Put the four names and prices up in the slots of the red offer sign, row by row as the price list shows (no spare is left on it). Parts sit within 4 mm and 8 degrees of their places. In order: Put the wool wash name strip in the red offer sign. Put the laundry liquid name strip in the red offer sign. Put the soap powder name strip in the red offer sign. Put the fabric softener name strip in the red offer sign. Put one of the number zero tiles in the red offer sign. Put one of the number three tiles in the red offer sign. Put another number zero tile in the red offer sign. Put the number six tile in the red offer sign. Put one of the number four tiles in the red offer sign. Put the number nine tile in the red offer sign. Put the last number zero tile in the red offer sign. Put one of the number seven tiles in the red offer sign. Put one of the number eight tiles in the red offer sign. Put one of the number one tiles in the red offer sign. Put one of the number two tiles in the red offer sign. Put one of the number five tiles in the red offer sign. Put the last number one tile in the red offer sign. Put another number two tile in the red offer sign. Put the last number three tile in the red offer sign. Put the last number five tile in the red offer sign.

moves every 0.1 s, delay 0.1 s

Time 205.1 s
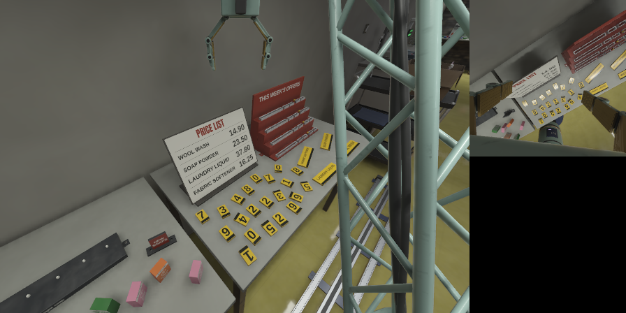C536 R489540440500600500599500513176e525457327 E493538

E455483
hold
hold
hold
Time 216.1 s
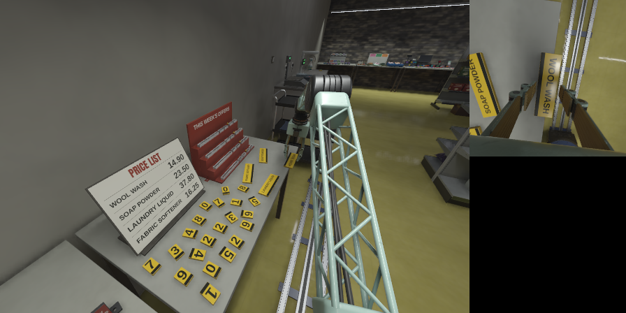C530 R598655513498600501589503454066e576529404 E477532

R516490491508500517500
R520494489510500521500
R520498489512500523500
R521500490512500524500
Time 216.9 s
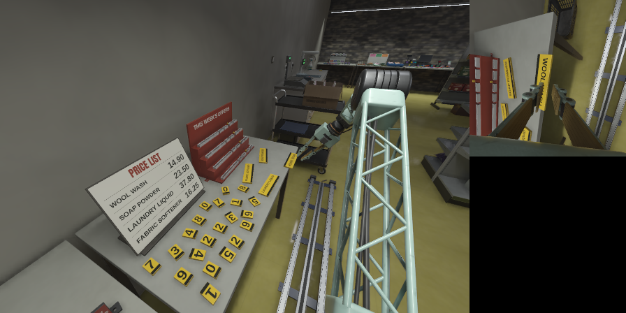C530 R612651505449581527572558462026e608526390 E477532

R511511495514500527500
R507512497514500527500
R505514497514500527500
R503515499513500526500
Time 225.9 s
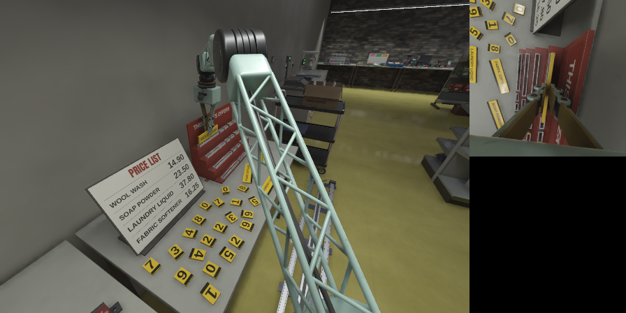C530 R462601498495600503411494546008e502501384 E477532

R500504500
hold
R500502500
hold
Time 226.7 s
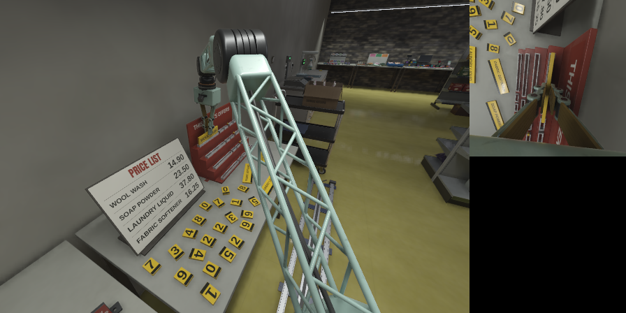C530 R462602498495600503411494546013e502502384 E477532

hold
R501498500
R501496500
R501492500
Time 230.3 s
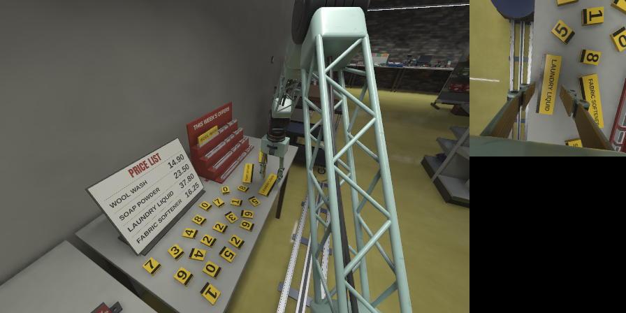C530 R550652450500600500413500550070e547480371 E477532

R499516500
R499516501501500499500
R500513501
R500507500
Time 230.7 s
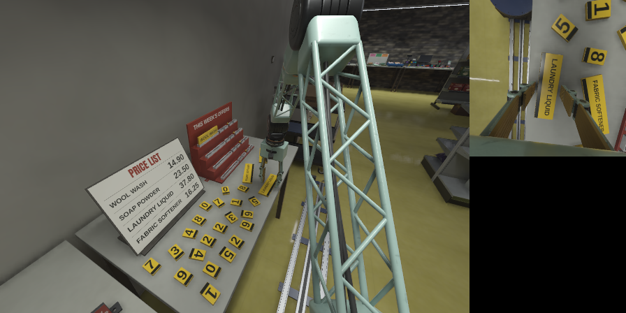C530 R549658450500600500413500550070e546483374 E477532

R501505500
hold
hold
hold
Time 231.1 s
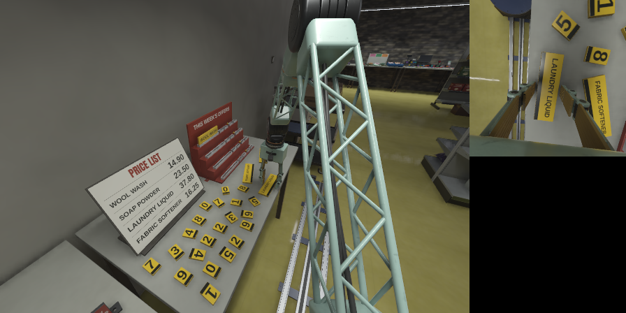C530 R549660450501600500413500550070e546484375 E477532

R500499500500500500487
hold
R500500500
hold
hold
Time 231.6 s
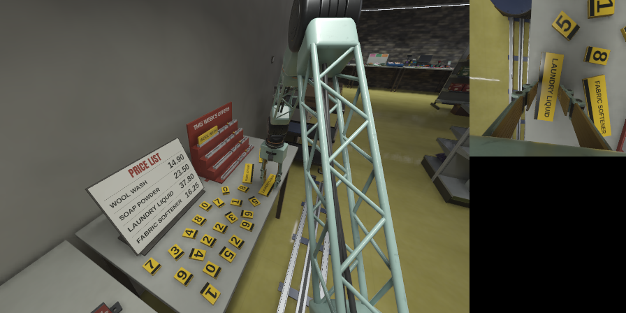C530 R549659450501600500413500550058e546484375 E477532

hold
R500498500
R500495500500501500500
R500491500500504500500
R501489500500509500500
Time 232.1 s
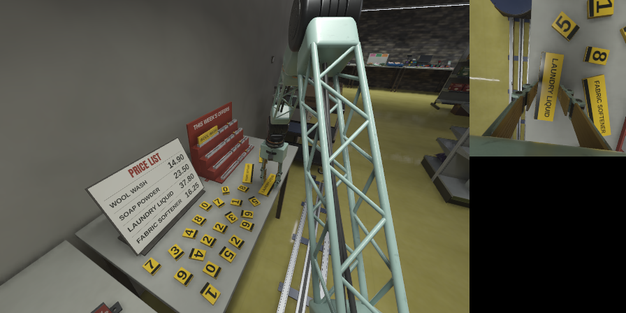C530 R549658450501600500414500551058e546483374 E477532

R503487500500517500500
R504487501500523500500
R505488501500530500500
R506492500499535500500
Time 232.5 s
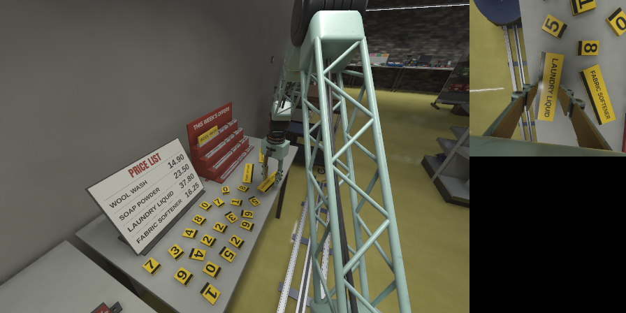C530 R550653450501600500427500568058e547480372 E477532

R507494500499538500500
R507496501500539500500
R506496500500539500500
R506497500500539500500
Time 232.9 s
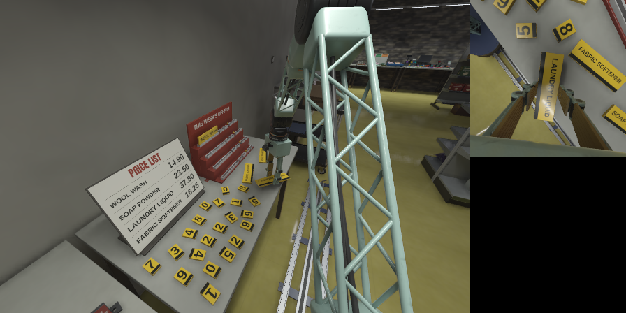C530 R553650450500600500472501596058e548479370 E477532

R507498501500540499500
R507499501500540499500
R507499501500539500500
R507500500500539500500
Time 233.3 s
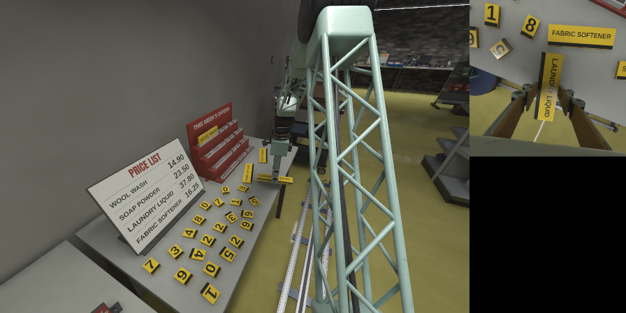C530 R556649450501600499529500596058e550479370 E477532

R507501500500539500500
R506502500500539500500
R506503501500539499500
R506503501500539499500
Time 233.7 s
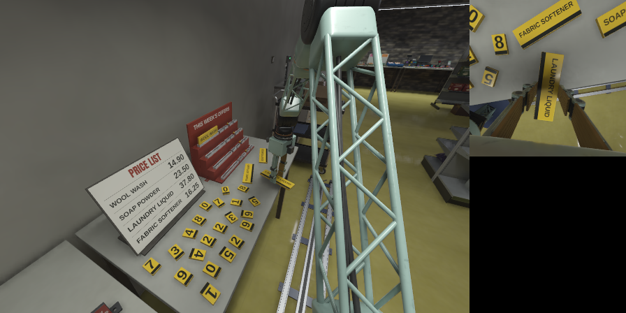C530 R559650450500600499576501565058e552479370 E477532

R507505500500539500500
R508505500500539500500
R507506500500539500500
R506506500500537500500
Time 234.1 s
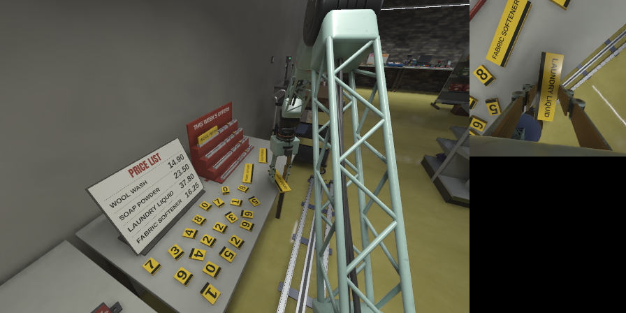C530 R562652451500600499599500513058e554481371 E477532

R505508500500533500500
R504509500500528500500
R503510500500520499500
R503510500500513499500
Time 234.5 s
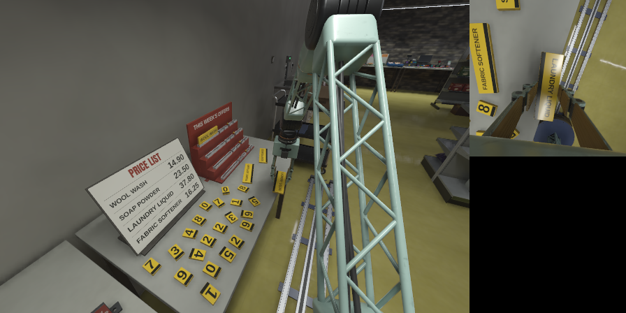C530 R564655451499600499594501465058e556482373 E477532

R501510501500506500500
R501508500500502500500
R500505500
hold
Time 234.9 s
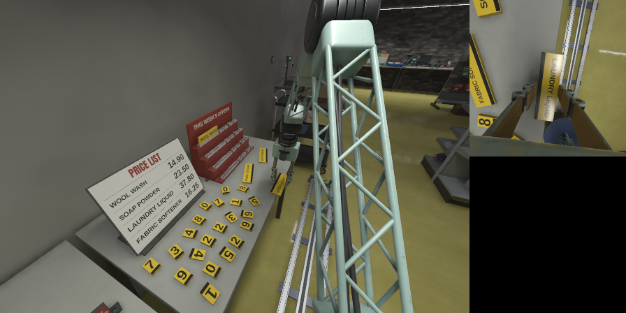C530 R564659451499600499589500453058e556485375 E477532

R500501500
R500501500500500500497
R500501500500500500496
R500501500500500500509
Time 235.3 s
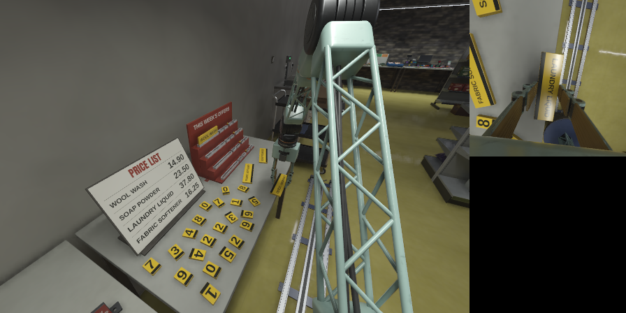C530 R564659451500600499589500454057e556485376 E477532

hold
hold
R500501500499500500510
R500501500499500500508
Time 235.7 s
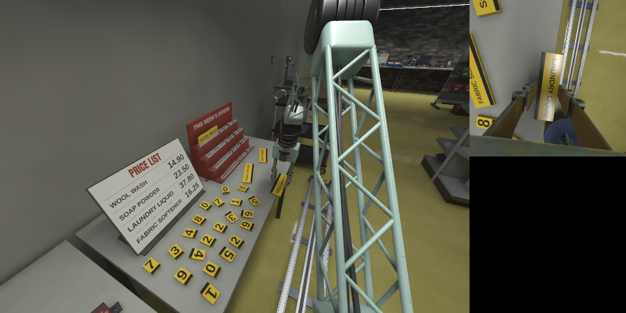C530 R564659451499600499589500454061e556485375 E477532

hold
hold
R500498500
R500496500
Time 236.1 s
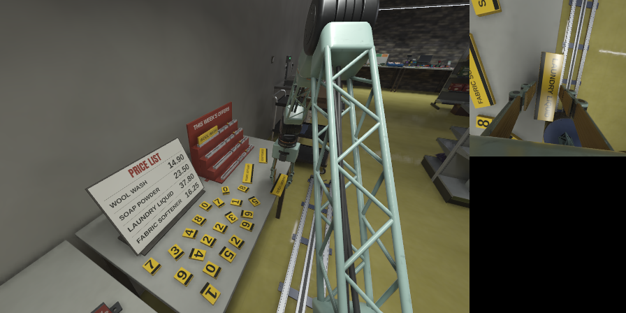C530 R564660451499600499589500454066e556485376 E477532

R501492500501500501500
R502488499501500502500
R506485497502500504500
R509485495504500508500
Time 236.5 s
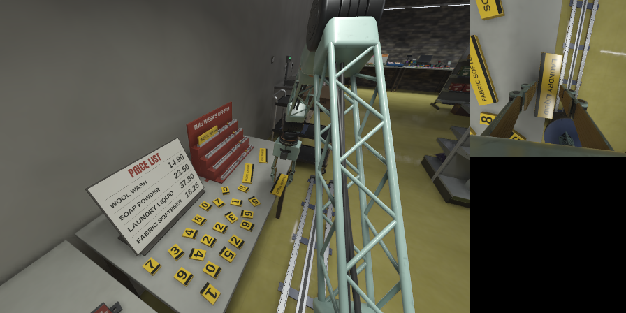C530 R565656451498600500589502454066e557483374 E477532

R514487492506500512461
R516490491508500516500
R518495491509500518500
R518498491509500519500
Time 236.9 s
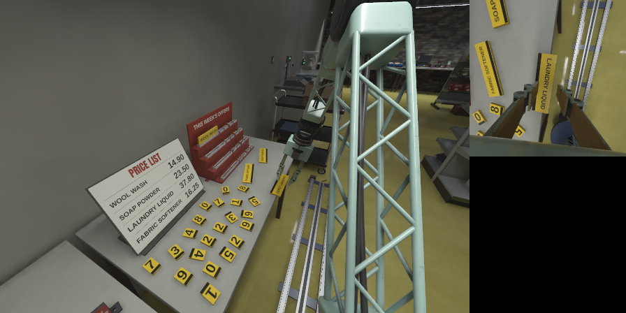C530 R570651447481598509587521455045e566478367 E477532

R517499491509500519500
R516501492510500521500
R515502492511500522500
R515505493512501524500
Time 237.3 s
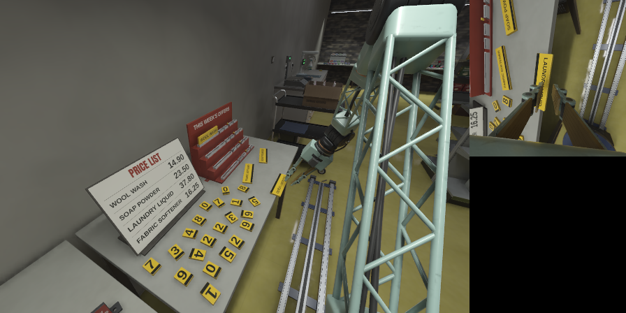C530 R577651444456587522577549460026e584480363 E477532

R514506494513501525500
R513509495513500526500
R509510496513500526500
R506512497513500525500
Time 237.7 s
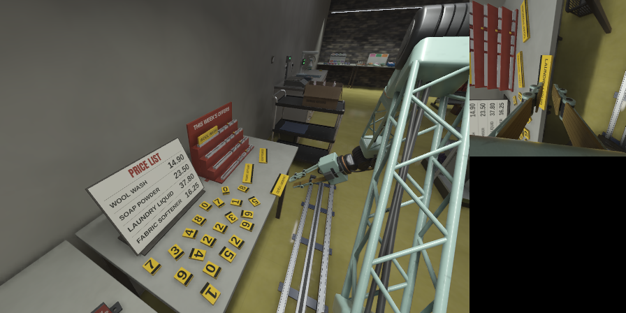C530 R582653441431563535556577471026e608492365 E477532

R504513497513500525500
R502515498512500524500
R500516499511500523500
R497515501511501522500
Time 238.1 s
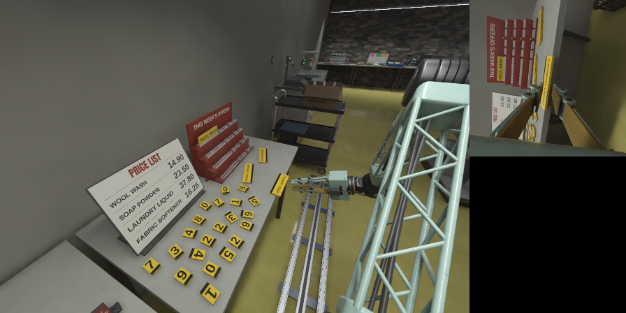C530 R584658441416532543528595485026e628517371 E477532

R495515502510501520500
R492513503508501516500
R492510503506500511500
R493506503504500507500
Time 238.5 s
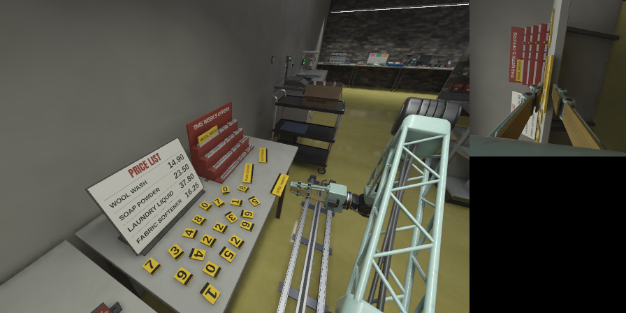C530 R582663442411506546505600497026e638542379 E477532

R495503502
R496501501
hold
hold
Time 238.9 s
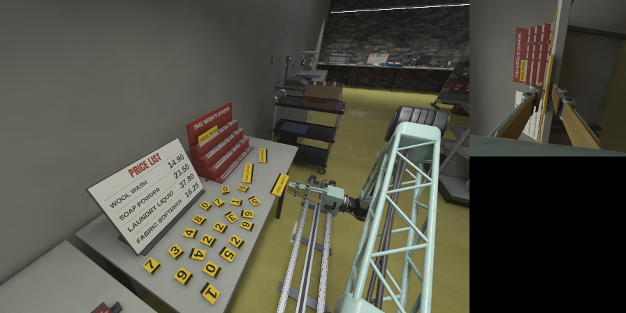C530 R580665443411501546500600500026e638549382 E477532

hold
R497500501
R494500503500500501500
R490500505
R487500507
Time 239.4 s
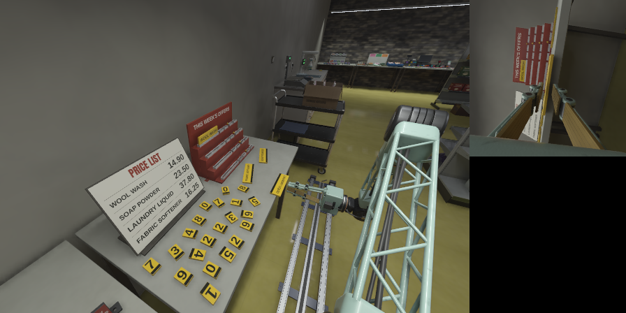C530 R579665443411500546500600500026e638549383 E477532

R486499507
R487500507
R491500505500501500500
R494500503
